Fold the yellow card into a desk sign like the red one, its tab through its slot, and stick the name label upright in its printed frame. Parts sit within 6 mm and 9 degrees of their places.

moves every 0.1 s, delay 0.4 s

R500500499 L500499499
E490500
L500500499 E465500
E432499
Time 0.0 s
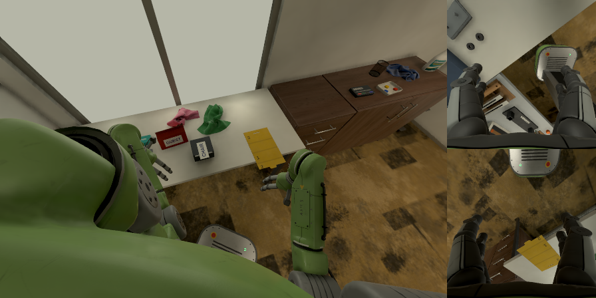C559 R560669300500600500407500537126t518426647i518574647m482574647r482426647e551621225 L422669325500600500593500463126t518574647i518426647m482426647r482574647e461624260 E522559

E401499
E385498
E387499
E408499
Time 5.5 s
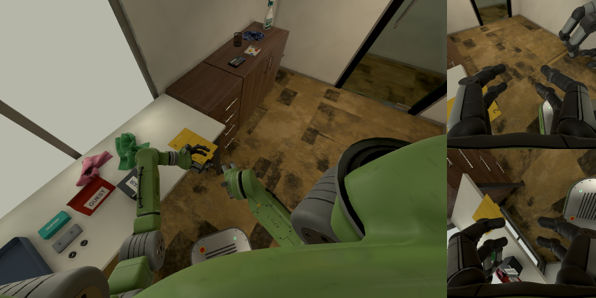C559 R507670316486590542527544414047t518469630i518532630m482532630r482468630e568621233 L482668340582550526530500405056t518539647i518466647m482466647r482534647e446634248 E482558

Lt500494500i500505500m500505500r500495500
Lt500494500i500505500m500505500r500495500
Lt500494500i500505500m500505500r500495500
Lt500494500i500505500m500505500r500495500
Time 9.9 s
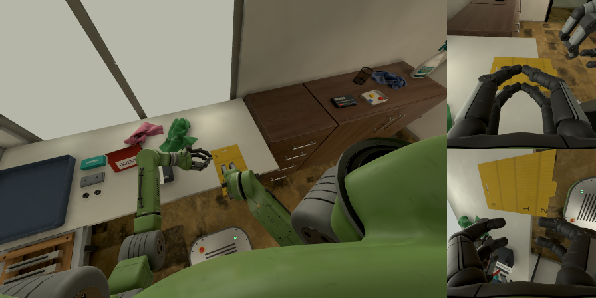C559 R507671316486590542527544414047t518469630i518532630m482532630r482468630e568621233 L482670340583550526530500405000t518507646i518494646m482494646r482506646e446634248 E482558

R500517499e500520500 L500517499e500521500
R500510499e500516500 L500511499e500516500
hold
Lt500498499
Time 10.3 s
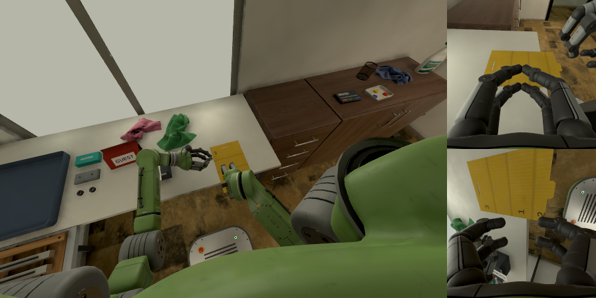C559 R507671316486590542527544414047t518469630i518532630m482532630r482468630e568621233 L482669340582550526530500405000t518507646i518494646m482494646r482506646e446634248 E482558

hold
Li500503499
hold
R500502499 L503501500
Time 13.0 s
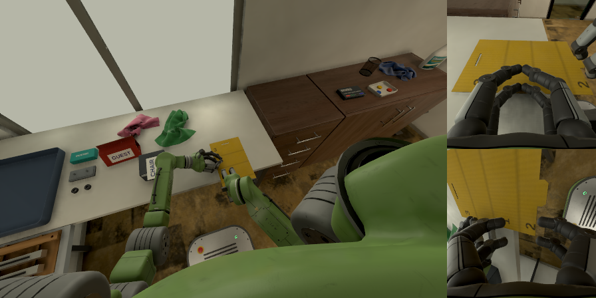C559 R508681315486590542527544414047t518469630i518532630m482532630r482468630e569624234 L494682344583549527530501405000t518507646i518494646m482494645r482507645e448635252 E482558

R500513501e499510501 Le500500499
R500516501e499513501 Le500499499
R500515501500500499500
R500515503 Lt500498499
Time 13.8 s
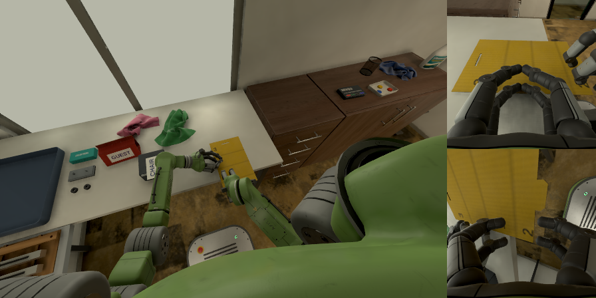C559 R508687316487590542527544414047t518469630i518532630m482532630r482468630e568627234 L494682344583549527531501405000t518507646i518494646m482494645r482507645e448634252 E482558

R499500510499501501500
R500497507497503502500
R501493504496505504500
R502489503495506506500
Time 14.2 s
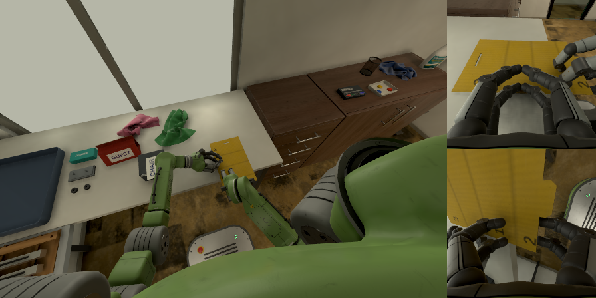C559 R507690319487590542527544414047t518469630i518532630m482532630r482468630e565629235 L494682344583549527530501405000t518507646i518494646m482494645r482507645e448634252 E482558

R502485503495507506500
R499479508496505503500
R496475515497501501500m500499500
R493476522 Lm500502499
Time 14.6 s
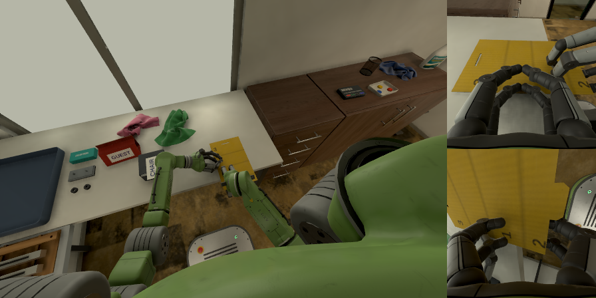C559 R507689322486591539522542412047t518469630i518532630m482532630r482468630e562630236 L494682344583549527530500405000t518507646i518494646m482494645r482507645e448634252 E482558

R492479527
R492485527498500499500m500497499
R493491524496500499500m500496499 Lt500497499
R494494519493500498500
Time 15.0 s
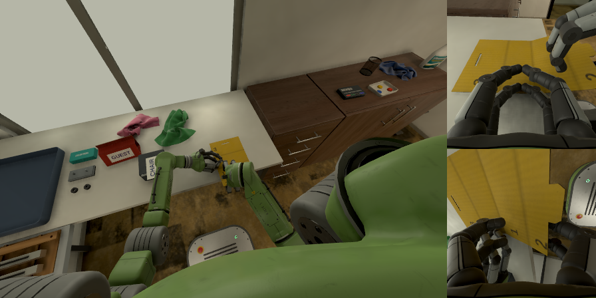C559 R507681325483592535514537408047t518469630i518532630m482533631r482468630e557630238 L494682344583549527530501405000t518507646i518494646m482494645r482507645e448634252 E482558

R495493514492499498500
R497489508491499498500m500497500 Li500504498
R499484504491499498500
R498483506493500499500m500496499
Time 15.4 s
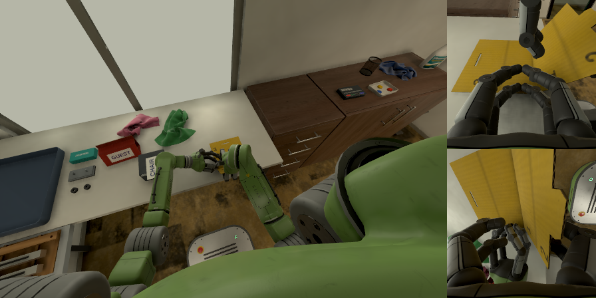C559 R504674335483593532515534407047t518469630i518532630m482533631r482468630e550631249 L494682344583549527530501405000t518507646i518494646m482494645r482507645e448634252 E482558

R497487510494500499500 Lr500497499
R496494512495500499500
R496499511496499499500m500495498 Lt500493497i500511495m500509496r500490496
R497502510497499499500 Lt500483491i500526485m500524487r500475486
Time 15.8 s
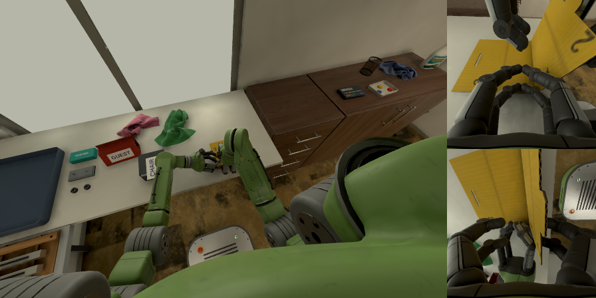C559 R503670339486597520517522404047t518469630i518532630m482533631r482468630e544628260 L494682344583549527530500405000t518507646i518494646m482494645r482507645e448634252 E482558

R498504509497500499500m500492497 Lt500475483i500538472m500536474r500463473
R498507507497500500500i500499500 Lt500475483i500539472m500536474r500462473
R498510507497500500500m500490498 Lm500535475
R498512506497501499500i500498500m500490499 Lr500461473
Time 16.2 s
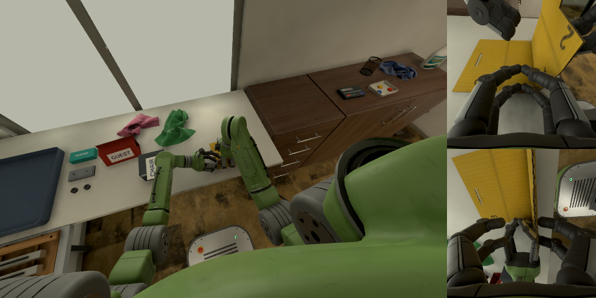C559 R501667342487598512518514403047t518469630i518532630m482535632r482468630e540626267 L494682344583549526530500405000t518505646i518493646m482494645r482507645e448634253 E482558

R499514505497501498500m500490500 Li500540471
R499515504497500499500i500496501 Lt500477485
R500515503497500499500i500496503m500491500 Li500541471m500535475
Ri500495505m500495501 Lm500536475r500460473
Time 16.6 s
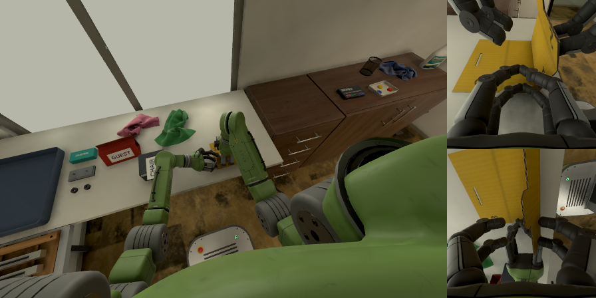C559 R500668345487599507519509402049t518469630i518533630m482534629r482468630e538625273 L494682344583549526530499405000t518501644i518493646m482497644r482507645e448634254 E482558

Ri500494506m500499501
R500511501501499501500i500493507m500505502 Lm500536474
Rm500507501 Lr500461472
Ri500493508 Lm500537473
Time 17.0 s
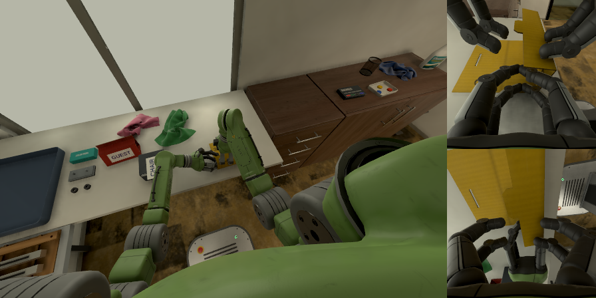C559 R500671346490599501519503402050t518469630i518535626m482526629r482468630e537624277 L494682344583549526530499405000t518501644i518492646m482497644r482506645e448634254 E482558

R501509501
R500500502501497499500i500496507
R500491504500494496500i500497506e495499506 Le501501496
R498482507500493494500i500499504 Lt500476484
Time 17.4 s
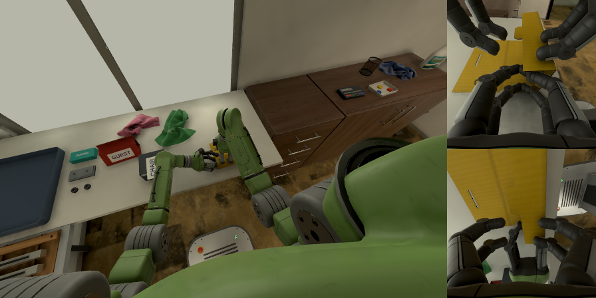C559 R500671347491600501519502402047t518469630i518532627m482528631r482468630e536624278 L494682344583549526530500405000t518501645i518492647m482496645r482505646e448634254 E482558

R496478508500493494500t500504500i500501499m500497500r500503500
R494486510499495495500t500510500i500497496m500492500r500508500
R493496512497498497500t500511500i500507500m500488500r500512500
R491502515496499499500t500501499i500503499m500497499r500502499
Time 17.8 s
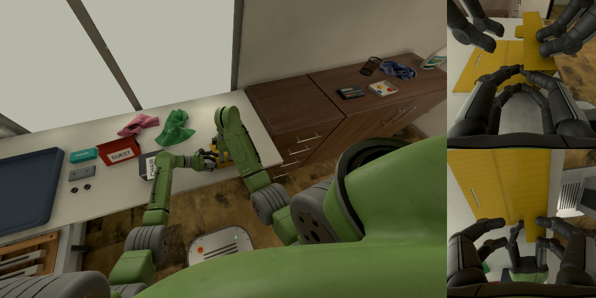C559 R500668347494600500523501403044t518469630i518528634m482531631r482468630e535623279 L494681344583549526530500405000t518502645i518493646m482496645r482505646e448634253 E482558

R490504518496500499500t500506497i500490493m500489495r500511495
R490505520497500499500t500499500i500498497m500497500r500503500
R490506520497500500500t500501501i500495498
R492510521497500500500t500500502i500497502r500500503 Lt500481488i500534479m500530480r500468480
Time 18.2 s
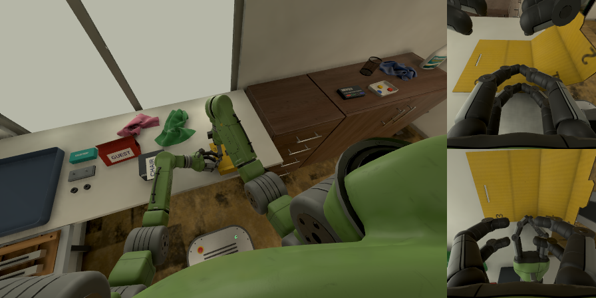C559 R497662351502600497530497405035t518477631i518528633m482525631r482475630e531617286 L494681344583549527530501405000t518502645i518493646m482496645r482505646e448634252 E482558

R494515522498500499500t500502501i500496501 Lt500488492i500525486m500521487r500477487
R494523522498500499500i500496500 Lt500495497i500515493m500512494r500487494
R493530523498500500500t500503499i500494498m500494498r500506498 Lt500501499i500505498m500502499r500497499
R493536525498500500500t500508496i500487494m500486494r500514493 Lt500501499i500504498m500502499r500498499
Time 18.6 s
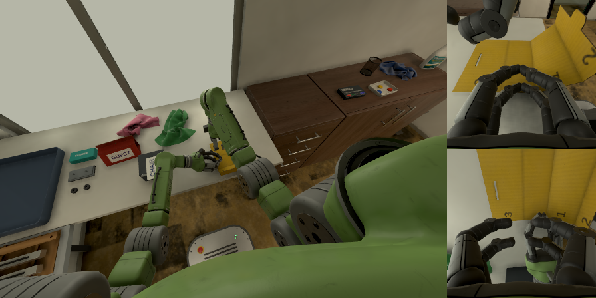C559 R493665359503600491530491405031t518479630i518526630m482519630r482481629e525614297 L494681344583550527531501405000t519502645i518493646m482496645r482505646e448634252 E482558

R493537524499500500500t500500499i500498499m500499499r500501499 Lm500502499
R496524515500500500500t500498501i500502502m500505502r500495502 Lm500502499r500498499
Lr500498499
Li500503499m500501500r500498500
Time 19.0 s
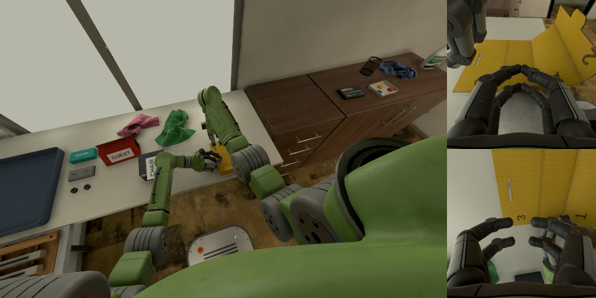C559 R490674368505599486530485406024t518481631i518521630m482518630r482482631e521613308 L494681343583550527531501405000t518505646i518493647m482495645r482505645e448634252 E482558

R501500499
R500501500 Lm500501500r500499500
R500504499 Lm500501500
R500506498501499501500
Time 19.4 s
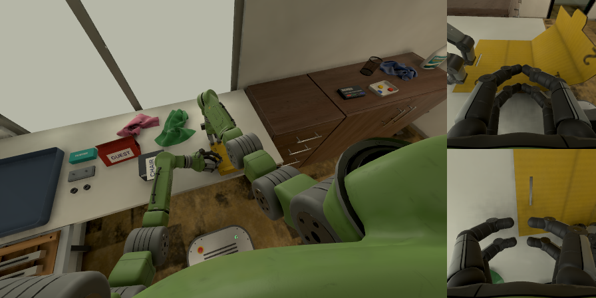C559 R488684375506599484530483406021t518481630i518518630m482517630r482483630e517611315 L494682343583549527531501405000t518507645i518494646m482494645r482506645e449634251 E482558

R500509498 Lm500501500r500500499
R500510499 Lm500499500r500501500
R500508500
R500506500
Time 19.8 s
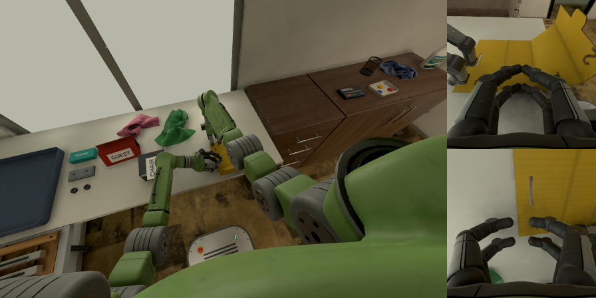C559 R488685375505599485530484406022t518481630i518519630m482519630r482481630e517612315 L494682343583549527531501405000t518507645i518494646m482494644r482506644e449634251 E482558

R500503499 L500508496
R501502498
R501502497
R502502496t500499501r500499501
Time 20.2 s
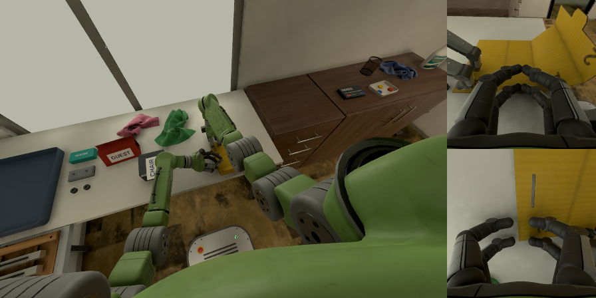C559 R488688374505599486531485406022t518481630i518519630m482519630r482481630e517614314 L494682343583549527531501405000t518507645i518494646m482494644r482506644e448634251 E482558

R502502494 Lm500499501
R503502492 Lr500501501
R503502492 Li500504499
R503502492t500500501
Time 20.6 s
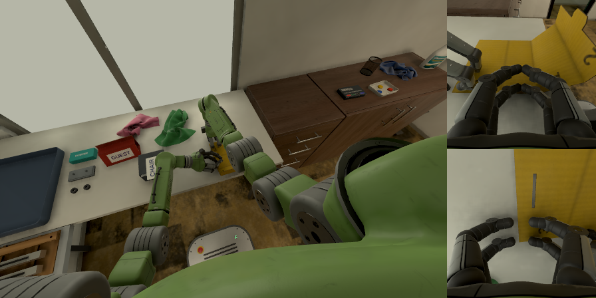C559 R487689374504599486531486406021t518481630i518519630m482519630r482481630e518614314 L494682343583549527531501405000t518507645i518494646m482494644r482506644e448634252 E482558

R502499495
R501497496 Li500504498
R501493496500500500500
R502488495501500501500t500504499r500503499
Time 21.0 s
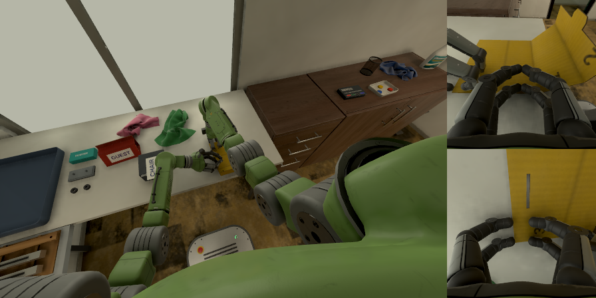C559 R488689372504599487531486406022t518481630i518519630m482519630r482481630e519616312 L494682343583549527530501405000t518507645i518494646m482494644r482506644e448634252 E482558

R502484493502500501500
R503482491503500501500t500505498r500504498
R503482489505500501500t500506497r500505498
R504484487505501502500r500506497
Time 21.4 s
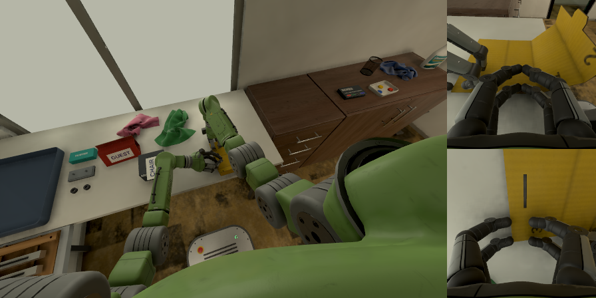C559 R489687371504599487531486406025t518478632i518519630m482519630r482478632e519616310 L494682343583549527530500405000t518507645i518494646m482494644r482507644e448634251 E482558

R505485484505500502500t500506497
R505487483505500502500t500506497r500505498
R505491483505500502500r500505498
R505494485503500501500t500501498i500504500m500504500r500501499
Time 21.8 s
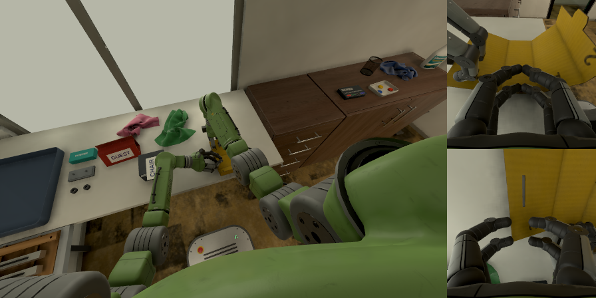C559 R489679369502600493531493405025t518478632i518519630m482519630r482478632e522618304 L494682343583549527530500405000t518507645i518494646m482494644r482507644e448634251 E482558

R503494491499500500500t500494501i500509500m500509500r500493500
R500494498495500498500t500491502r500491501
R499499507492500497500t500492501i500506500r500491501
R499507513490500497500r500495501
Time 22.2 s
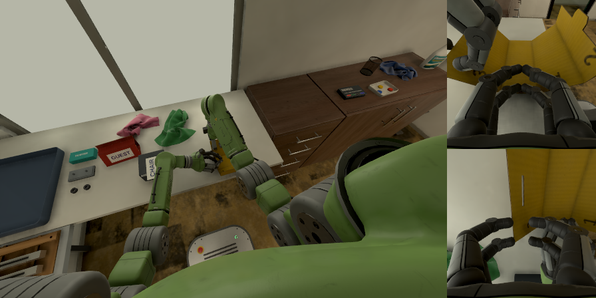C559 R491672365499600503531503405022t518481630i518519630m482519630r482481630e526622295 L494682343583549527530501405000t518507645i518494646m482494644r482507644e448634252 E482558

R499519518490500497500
R497526520491500497500
R498526516494500498500 Li500503499
R500522509496501499500
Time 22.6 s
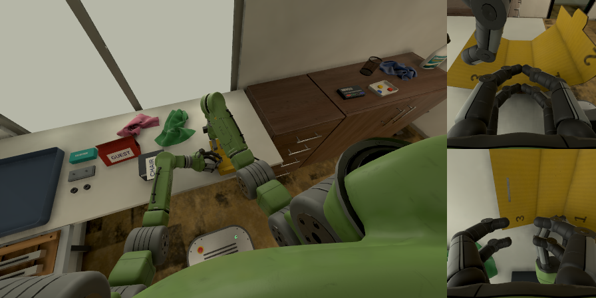C559 R491670364501600498531498405037t518474631i518527631m482527630r482474630e525619298 L494682344583549527531501405000t518507645i518494646m482494644r482506644e448634252 E482558

R501519504497501499500
R501514503
R500508502500500500500
hold
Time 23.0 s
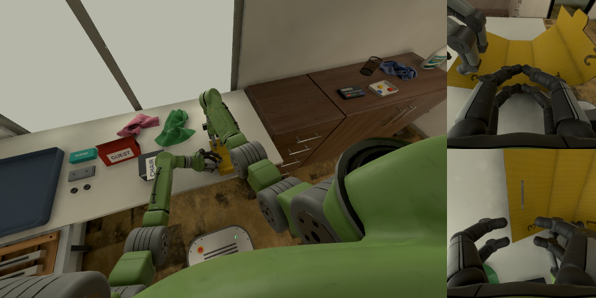C559 R491680371505599484531483406040t518472630i518528631m482528630r482472631e520614311 L494682343583549527531501405000t518507645i518494646m482494644r482507644e448634251 E482558

hold
hold
hold
R501500499
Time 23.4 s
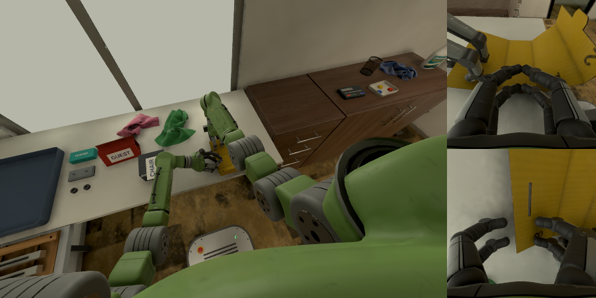C559 R491686372506598480530479407040t518472630i518528631m482528630r482472631e519613315 L494682343583549527531501405000t518507645i518494646m482494644r482506644e448634252 E482558

R501500498
hold
hold
hold
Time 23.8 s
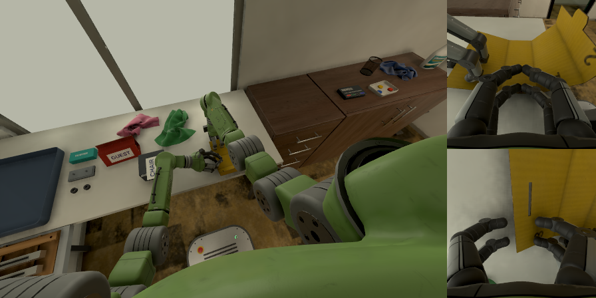C559 R491686372506598481530480407040t518472630i518528631m482528630r482472631e519613315 L494682343583549527531501405000t518507645i518494646m482494644r482506644e448634252 E482558

R501500497499499500500t500506500i500495500m500495500r500505500
R502500493498499499500
R503499491i500495500m500495500r500505500
R503498491t500502500i500495500m500495500r500505500
R503492492i500495500m500495500r500505500
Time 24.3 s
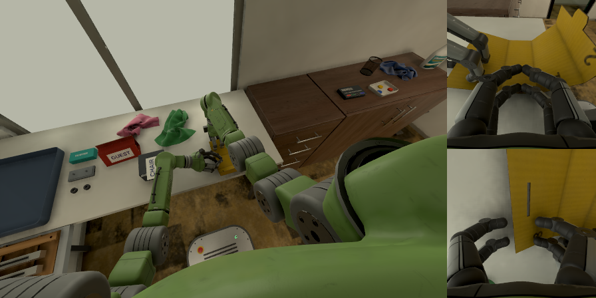C559 R491686372506598481530480407040t518472630i518528631m482528630r482472631e519613314 L494682343583549527531501405000t518507645i518494646m482494644r482506644e448634252 E482558

R503486492t500502500i500495500m500495500r500505500
R502480491t500503500i500495500m500495500r500505500
R503477490t500503500i500495500m500495500r500501500
R504479488500500500500t500504500i500495500m500495500r500499500
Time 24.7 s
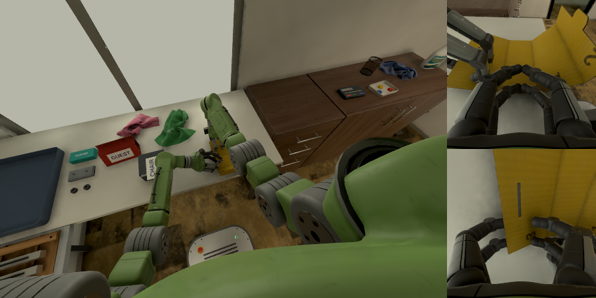C559 R492685368507598479531478407028t518478630i518522631m482521630r482478631e520615312 L494682343583549527530501405000t518507645i518494646m482494644r482506644e448634252 E482558

R504482486501500500500t500504500i500495500m500495500
R505487485502500501500t500499500i500495500m500495500
R505490486503500501500i500495500m500495500
R505494487504500501500i500495500m500495500
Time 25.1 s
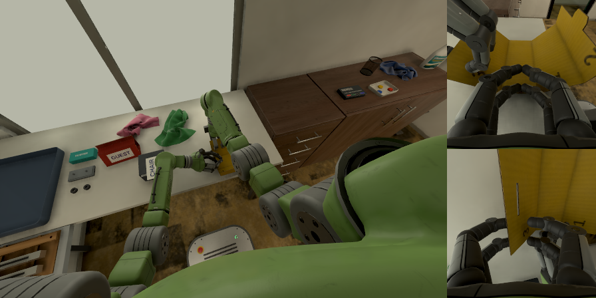C559 R493677364507598480531479407019t518481631i518516631m482516630r482481631e521614308 L494682343583549527530501405000t518507645i518494646m482494644r482506644e448634252 E482558

R504496488505500501500i500495500m500495500
R503498490504500501500i500495500m500495500
R502499493503500501500t500504499i500498499m500498499r500504499
R501500496t500508497i500495496m500495496r500509496
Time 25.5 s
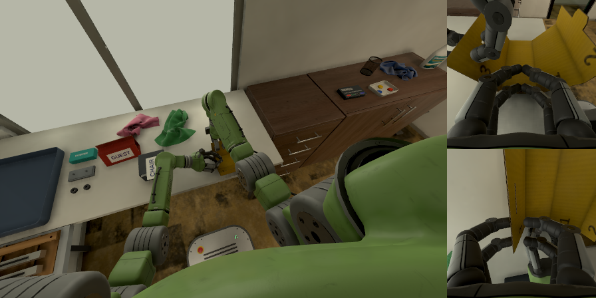C559 R495671359505599484531483406014t518480631i518510631m482510631r482480631e525615300 L494682343583549527530501405000t518507645i518494646m482494644r482506644e448634252 E482558

R501500497t500510495i500492493m500492493r500513493
Rt500508496i500492494m500492494r500511494 Li500504499
Rt500507498i500492496m500492496r500509497
Lt500497499i500504498
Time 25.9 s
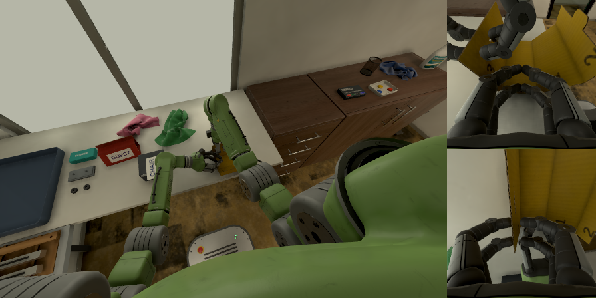C559 R496671355504599490531490406008t518481631i518505630m482505630r482481631e527618293 L494682344583549527530501405000t518507645i518494646m482494644r482506644e448634252 E482558

hold
Ri500492496m500492496
Ri500492495m500492495
L499507496
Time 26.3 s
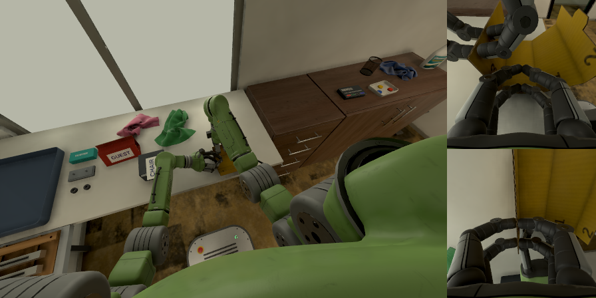C559 R496671355504599490531489406000t518488629i518502627m482501627r482487628e528619293 L494682343583549527531501405000t518507645i518494647m482494644r482506644e448634252 E482558

R500503499 L493501493
R500505499501500501500 L486494491
L484489491
L486486492501499500500
L490489488502499501500t500503500i500498500m500496501r500504501
L494493483504500502500t500512501i500488501m500488502r500513502
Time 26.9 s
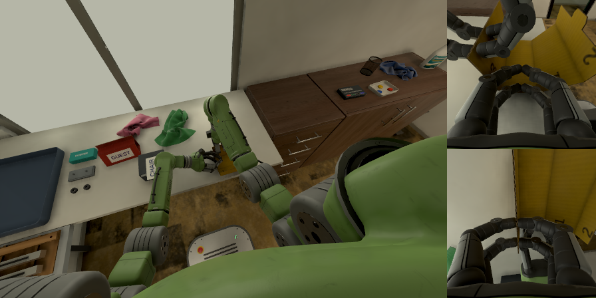C559 R496671355504599490531489406000t518488629i518501628m482501627r482487629e528619293 L493682343583550527530500405000t518507645i518494646m482493644r482507644e448634251 E482558

L498495479506501503500t500518501i500481501m500482502r500518502
L502497476507500503500
L506499474508500504500i500490500m500492500r500508500
L508500473508500504500t500502500
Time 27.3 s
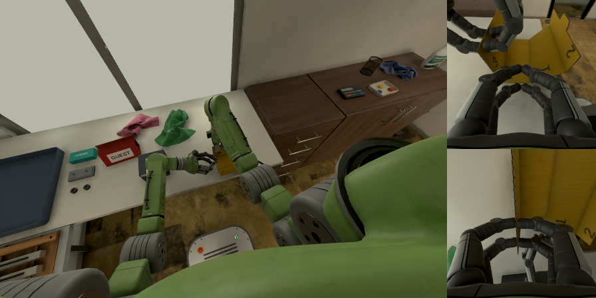C559 R496671355503600491531491405000t518488629i518501627m482501627r482487629e528619292 L487677338582550528531501405000t518507645i518494646m482492645r482508645e448633245 E482558

L508500476506500503500i500500499r500500499
Rt500505498i500491494m500491494r500507497 L508500482505500502500t500499500m500501500r500499500
L510500492
L513500500
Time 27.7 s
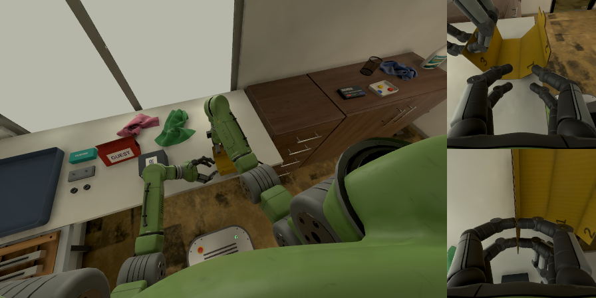C559 R496671355503600491531491405000t518488629i518501627m482501627r482487629e528619292 L488676329579552533531513406032t518525646i518476647m482475647r482525647e450634232 E482558

L514500504t500499500
L514501505t500498500i500502500m500502500r500498500
L510503509500500499500t500495500i500505500m500505500r500495500
L504505512500500498500
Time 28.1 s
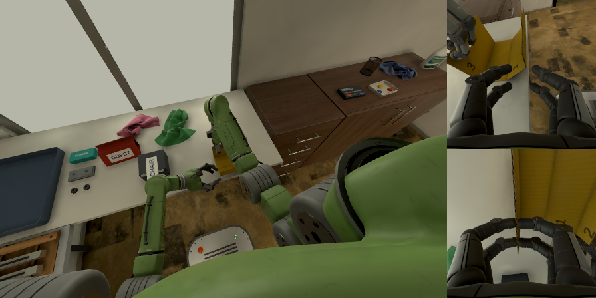C559 R496671355503600491531491405000t518487629i518501627m482501627r482487629e528619292 L491676322577552537531521407032t518524646i518476646m482476646r482524646e451634223 E482558

L499506516500501498500t500496500i500505500m500505500r500495500
L498506518500501497500t500501500i500505500m500505500r500495500
L499502516500500497500t500501500i500505500m500505500r500495500
L499498511499500497500i500505500m500505500r500495500
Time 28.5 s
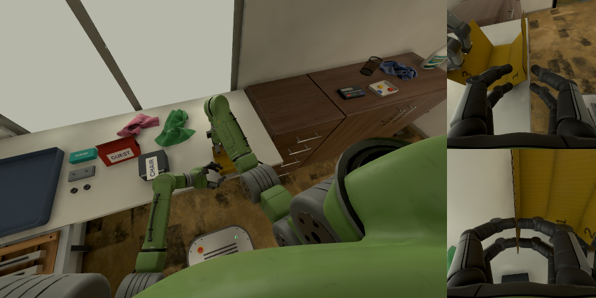C559 R496671355503600491531491405000t518487629i518501627m482501627r482487629e528619292 L497677324577552537530520407028t518522646i518478646m482478646r482523646e450634225 E482558

Rr500507498 L499496507499500498500i500505500m500505500r500495500
L500496505500500498500i500505500m500505500r500495500
L501497503500500499500i500505500m500505500r500495500
L500498501499500499500i500505500m500505500r500500499
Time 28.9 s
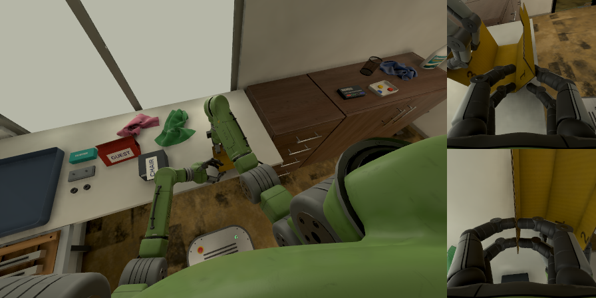C559 R496671355503600491531491405000t518487629i518501627m482501627r482487629e528619292 L497679331580548536530519407022t519521647i518484646m482483647r482517647e450636233 E482558

L500499501i500505500m500505500
Li500505500m500505500r500500499
L500500500499500500500t500494498i500507497m500507497r500490497
Lt500485494i500518489m500518489r500477490
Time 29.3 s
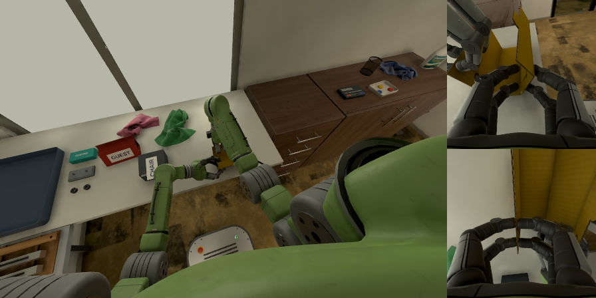C559 R496671355503600491531491405000t518487629i518501627m482501627r482487629e528619292 L496677334581546535531517406016t519521647i518489647m482489647r482513647e450635236 E482558

Rt500505499m500491493 Lt500486495i500516490m500516490r500479491
Lt500488496i500514492m500518489r500478489
Lt500487495i500515491m500522487r500475487
Lt500486494i500517489m500523485r500473485
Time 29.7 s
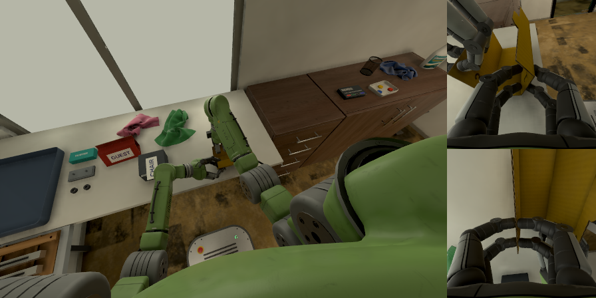C559 R496671355503600491531491405000t518487629i518501627m482501627r482487629e528619292 L496677334582546534531516406009t519520646i518495646m482495646r482513646e450635237 E482558

Lt500484492i500521486m500527482r500470482
L499500501497499499500t500482491i500524483m500530479r500467479
L499501502493498497500t500479488i500527479m500533475r500464475
R501504499498500499500 L499502503492498497500t500479489i500527480
